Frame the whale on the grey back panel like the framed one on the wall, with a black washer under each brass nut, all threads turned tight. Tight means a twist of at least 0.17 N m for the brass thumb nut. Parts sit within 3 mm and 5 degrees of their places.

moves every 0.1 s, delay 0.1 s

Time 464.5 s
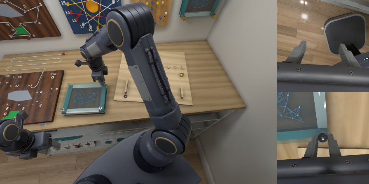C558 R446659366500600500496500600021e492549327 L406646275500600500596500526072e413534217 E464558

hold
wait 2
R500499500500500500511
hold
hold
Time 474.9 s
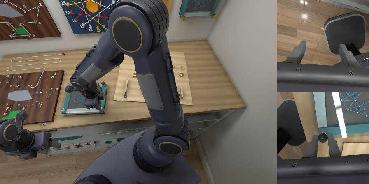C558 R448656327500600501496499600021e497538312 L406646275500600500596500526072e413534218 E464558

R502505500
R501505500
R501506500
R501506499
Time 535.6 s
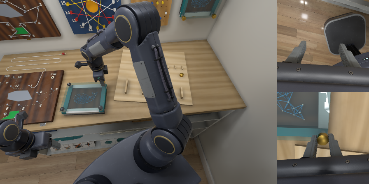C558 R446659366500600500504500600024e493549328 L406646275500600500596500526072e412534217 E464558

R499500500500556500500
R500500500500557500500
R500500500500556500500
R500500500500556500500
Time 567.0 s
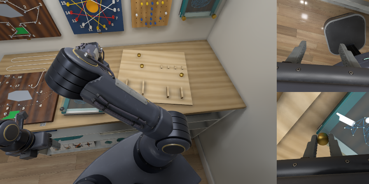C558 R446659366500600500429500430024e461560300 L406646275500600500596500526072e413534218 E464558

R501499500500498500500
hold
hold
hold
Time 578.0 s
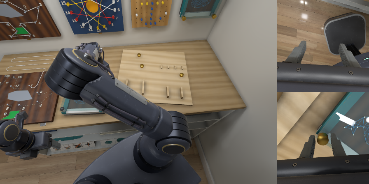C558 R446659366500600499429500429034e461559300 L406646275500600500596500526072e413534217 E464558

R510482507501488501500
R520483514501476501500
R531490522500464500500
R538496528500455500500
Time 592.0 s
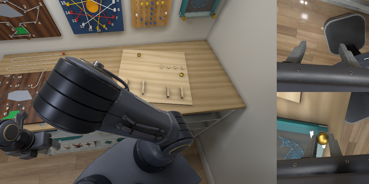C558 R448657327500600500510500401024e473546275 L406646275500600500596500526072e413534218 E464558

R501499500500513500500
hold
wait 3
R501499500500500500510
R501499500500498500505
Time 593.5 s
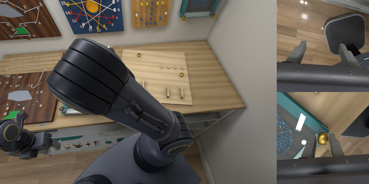C558 R448658327500600499586500449029e482540288 L406646275500600500596500526072e413534218 E464558

R501500499500445500500
R501500500500444500500
R501499500500444501500
R501499500500445501500
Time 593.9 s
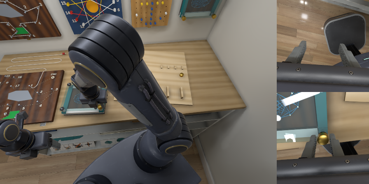C558 R448658327500600500597500525029e487538297 L406646275500600500596500526072e412534218 E464558

R501499500500444500500
R501500500500444500500e509500516
R501499499500444500500
R501499499500444500500
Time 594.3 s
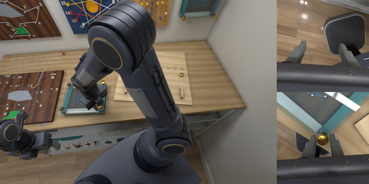C558 R448658327500600499550500587029e491538304 L406646275500600500596500526072e413534217 E464558

R501499500501444500500
R501500500500444500500
R501500499500445500500
R501499500500444501500
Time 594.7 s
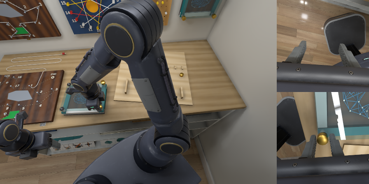C558 R448658327501600500473500596029e496539312 L406646275500600500596500526072e413534217 E464558

R501499499500444501500
R501499499500444500500
R501500499500443500500
R501500500500444500500
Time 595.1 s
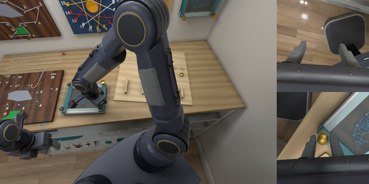C558 R448657326500600500412500547029e500541320 L406646275500600500596500526072e413534217 E464558

R501499500500445500500
R501499500500444500500e506505513
R500499499500447501500
R500500499500466501500
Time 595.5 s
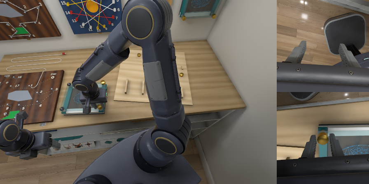C558 R448657327500600500405500470029e503543325 L406646275500600500596500526072e412534217 E464558

hold
R501500499500498500500
hold
R501499499500501500471
R501499500500502500500
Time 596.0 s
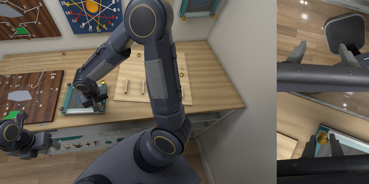C558 R448658326500600500413500451029e503544326 L406646275500600500596500526072e412534218 E464558

R501499500500507500500
R501500500500525500500
R501500499500544500500
R501500499500555500500
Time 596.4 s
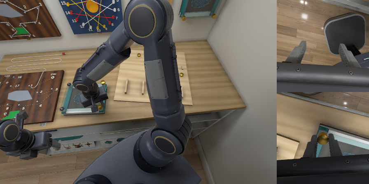C558 R448658327500600500404500473024e502542324 L406646275500600500596500526072e412534217 E464558

R501500499500556500500
R501500499500556500500
R501500499500555500500
R500500499500556500500
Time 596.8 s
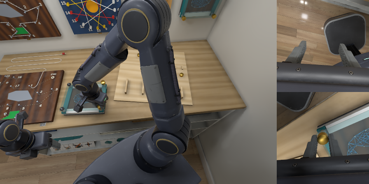C558 R448658327500600500413500550024e499540318 L406646275500600500596500526072e412534218 E464558

R500500499500556500500e488496481
R500500499500556500500
R500500499500556500500
R500500499499557500500
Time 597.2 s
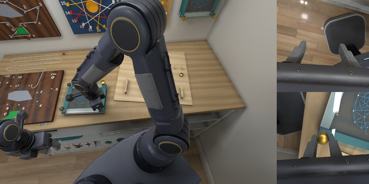C558 R448658327500600501475500597024e495538310 L406646275500600500596500526072e412534218 E464558

R500500499499556500500
R500500500500556500500
R500500500500556500500e487500479
R500500500500557500500
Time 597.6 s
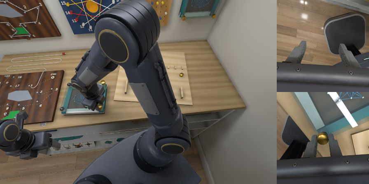C558 R448658326500600500552500585024e490538303 L406646275500600500596500526072e412534218 E464558

R500500500500556500500
R500500500500556500500
R500500500500555500500
R500500500500557500500
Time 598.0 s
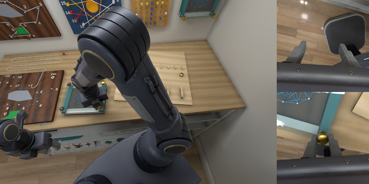C558 R448658326500600499598500522024e485539294 L406646275500600500596500526072e412534218 E464558

R501501500500556500500
R501501500500555500500e483508474
R501501500500555499500
R501501500500557499500
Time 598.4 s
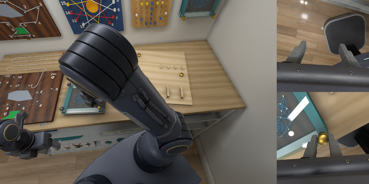C558 R448657326499600499584500446024e479541284 L406646275500600500596500526072e412534218 E464558

R501501500500557499500
R501501500500556500500
R501501500500552500500
R501501500500533500500
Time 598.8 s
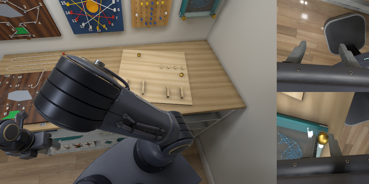C558 R447657327499600499519500402024e473546275 L406646275500600500596500526072e412534218 E464558

R501501500500513499500
hold
hold
hold
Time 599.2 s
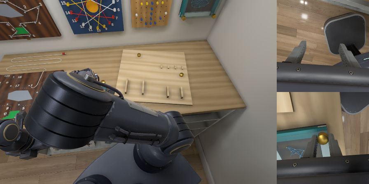C558 R447657327500600500498500400024e472547274 L406646275500600500596500526072e412534218 E464558

hold
R501499500500500500500
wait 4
R501499500500500500500
hold
hold
hold
R501500500500497500510
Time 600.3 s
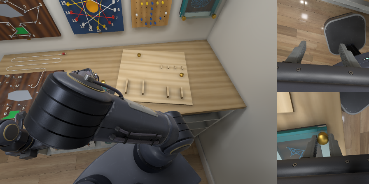C558 R448657327500600500497500400024e472547274 L406646275500600500596500526072e413534218 E464558

R501501500500492501505
R501501500500474501500
R501501500500456500500
R502501500501445500500
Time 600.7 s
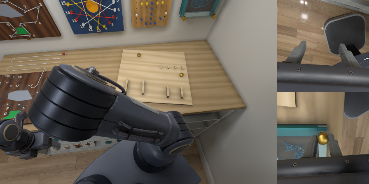C558 R447658327500600500531500405029e475545278 L406646275500600500596500526072e413534218 E464558

R502499499500443500500
R502499498500444500500
R501499499500445500500
R501499500500444501500
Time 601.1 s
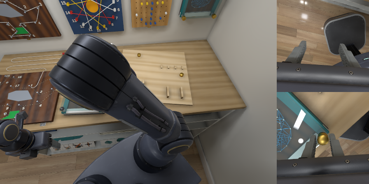C558 R448658327500600500590500457029e481540288 L406646275500600500596500526072e413534218 E464558

R501499500500445500500
R501500500500444500500
R501500499500444500500e511498519
R501499499500444500500
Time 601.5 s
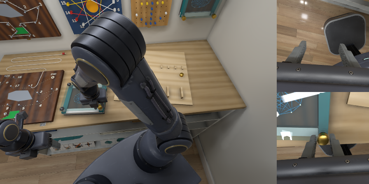C558 R448658327500600500594500535029e487538297 L406646275500600500596500526072e413534217 E464558

R501499499500445500500
R501499500500445500500
R501499500500444500500
R501499500500445500500
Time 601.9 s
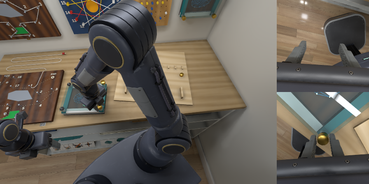C558 R448658326501600500541500591029e492538305 L406646275500600500596500526072e413534217 E464558

R501500500500444500500
R501500500500444500500
R501499499500444500500
R501499499500445500500e508503515
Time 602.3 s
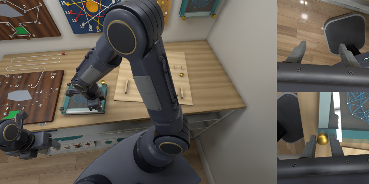C558 R448658327501600500462500593029e496539313 L406646275500600500596500526072e413534217 E464558

R501500499500445500500
R501500500500444500500
R501499500500443500500
R501499500500444501500
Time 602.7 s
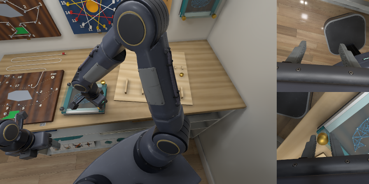C558 R448658327501600500407500537029e500541320 L406646275500600500596500526072e413534217 E464558

R501500499500445501500
R501500499500444500500
R501499499500448500500e505506513
R501499500500467500500
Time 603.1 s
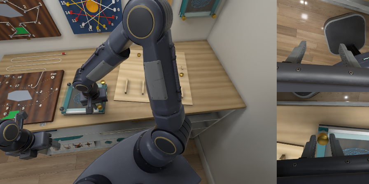C558 R448658326500600500407500462029e503543326 L406646275500600500596500526072e413534217 E464558

hold
hold
hold
R500500499500502500471
R500500499500507500500
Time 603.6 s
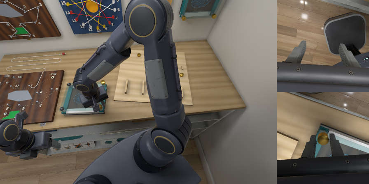C558 R448658327500600500413500451029e503544327 L406646275500600500596500526072e413534217 E464558

R501500499500525500500
R501499500500544500500
R501499500500555500500
R501499500500555500500
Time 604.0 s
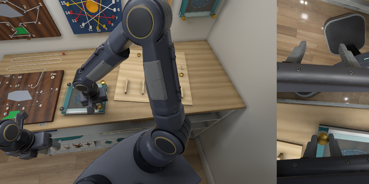C558 R448658327500600500400500493024e501542323 L406646275500600500596500526072e413534217 E464558

R501499499500555500500
R501499499500557500500
R501499499500556500500e490495481
R501499499500556500500
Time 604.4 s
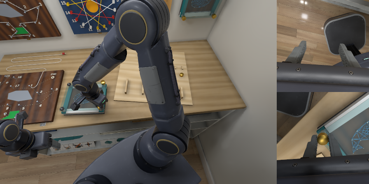C558 R448658326500600500425500566024e498540316 L406646275500600500596500526072e413534217 E464558

R501500499500556500500
R501500500500555500500
R501500500500557499500
R501500500500557499500
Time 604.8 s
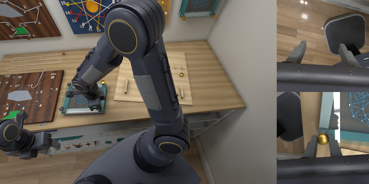C558 R448658327500600500495500600024e494538309 L406646275500600500596500526072e413534218 E464558

R501500500500555500500
R501500500500555500500e488499479
R501500500500555500500
R501500500500556500500
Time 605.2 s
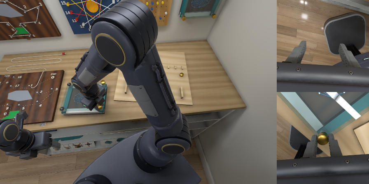C558 R448658327500600499568500573024e489538301 L406646275500600500596500526072e413534218 E464558

R501500500500556500500
R501500500500557500500
R501500500500556500500
R501500500500557500500
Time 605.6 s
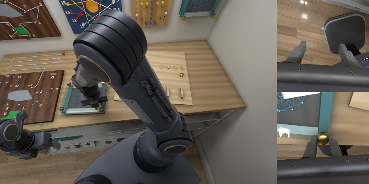C558 R448658327500600499600500502024e484539292 L406646275500600500596500526072e413534218 E464558

R501500500500556499500
R501500500500555499500e482509473
R501500500500555499500
R501500500501556500500
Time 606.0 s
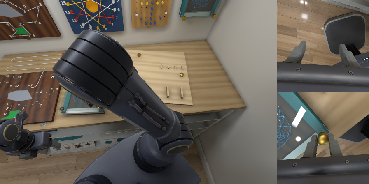C558 R448658327500600499571500429024e478542282 L406646275500600500596500526072e413534218 E464558

R501500500501555500500
R501500500500552500500
R501500500500533500500
R501500500500514500500
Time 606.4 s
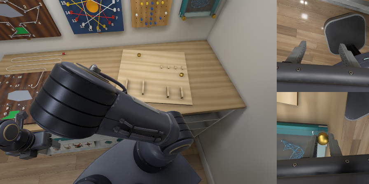C558 R448658327499600500504500400024e473546274 L406646275500600500596500526072e413534218 E464558

hold
hold
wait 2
R501500500500498500510
R501500500500493500505
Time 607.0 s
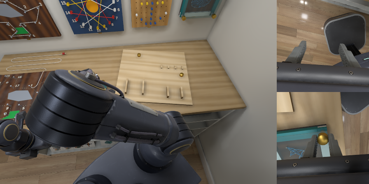C558 R448658327500600500499500400024e472547274 L406646275500600500596500526072e413534218 E464558

R501500499500475500500
R501500499500456500500
R501500499500445500500
R501500500500444500500
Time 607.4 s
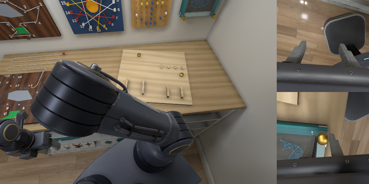C558 R448658327500600500541500409029e477543281 L406646275500600500596500526072e413534218 E464558

R501499500500445500500
R501499500500445501500
R501499500500444501500
R502499499500444500500e512495519
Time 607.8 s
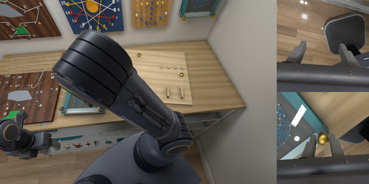C558 R447658327500600500594500466029e483539291 L406646275500600500596500526072e413534218 E464558

R501499499500444500500
R501499499500444500500
R501500500500444500500
R501500500500445500500
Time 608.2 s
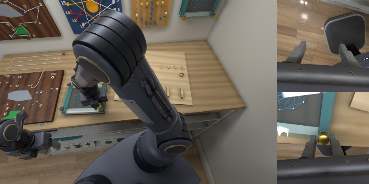C558 R448658326500600500590500544029e488538299 L406646275500600500596500526072e413534218 E464558

R501499500500445500500
R501499500500445501500
R501499500500443501500
R501500500500444500500
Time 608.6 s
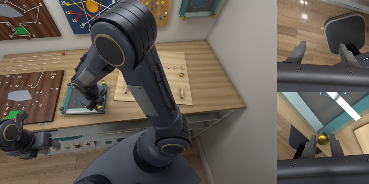C558 R448658327500600500532500595029e493538308 L406646275500600500596500526072e413534218 E464558

R501500499500444500500
R501499499500444500500e508503515
R501499500500444500500
R501499500501445500500
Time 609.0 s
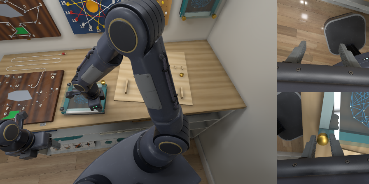C558 R448658327501600500453500588029e497540314 L406646275500600500596500526072e413534217 E464558

R501500500500445501500
R501500499500444500500
R501500499500444500500
R501499499500444500500
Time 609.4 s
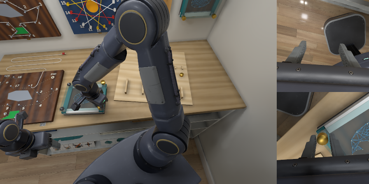C558 R448658327501600500404500528029e500542322 L406646275500600500596500526072e413534217 E464558

R501499499500445500500
R501499500500448501500
R501500500500466501500
R501500499500486500500
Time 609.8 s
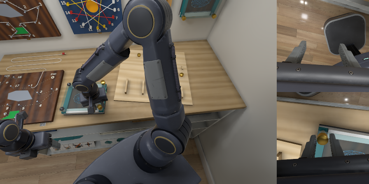C558 R448658327500600500410500456029e504544327 L406646275500600500596500526072e413534217 E464558

hold
hold
hold
hold
R501499500500502500471
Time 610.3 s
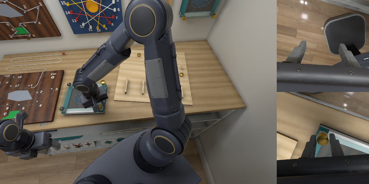C558 R448658326500600500413500451029e503544327 L406646275500600500596500526072e413534217 E464558

R501499500500508500500
R501500500500526500500e495495490
R501500499500544500500
R501499499500553500500
